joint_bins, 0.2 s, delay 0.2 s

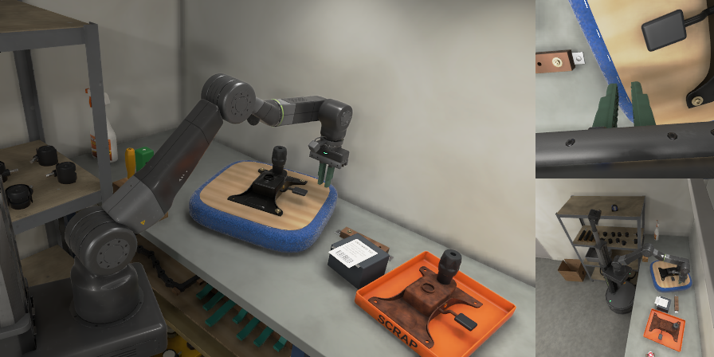R joints -15 58 37 0 85 -8, 745 120 1077, -1 0 -100, -39 92 0, 14. Torso joints 533. Base. Camera -21 -822 1711, 45 76 -47, 88 -46 9

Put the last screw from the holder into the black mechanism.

139 139 121 126 125 141 34 128 128 128 128
